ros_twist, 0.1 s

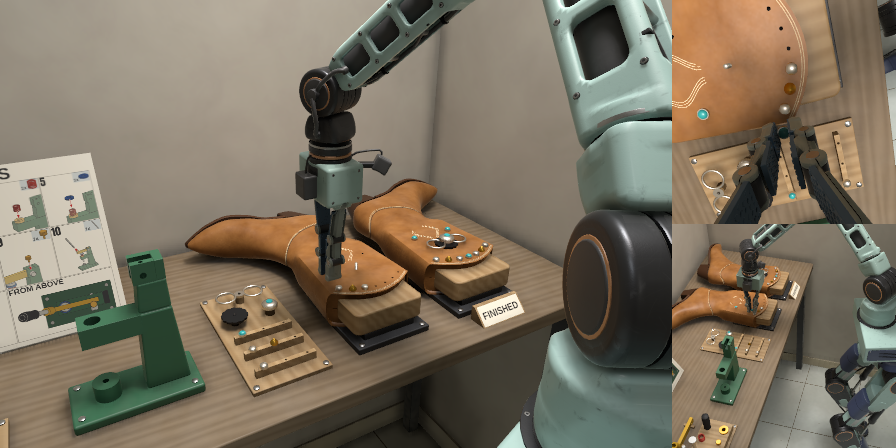R 506 -156 925, 1 0 -100, -96 29 -1, 11. Base. Camera -23 380 1345, 63 -65 -42, -72 -69 0

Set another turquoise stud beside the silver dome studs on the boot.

twist: {linear: {x: -0.106, y: -0.145, z: -0.010}, angular: {x: 0.00, y: 0.00, z: 0.00}}
gripper: {position: 0.000}
cmd_vel: {linear: {x: 0.000, y: 0.000}, angular: {z: 0.00}}
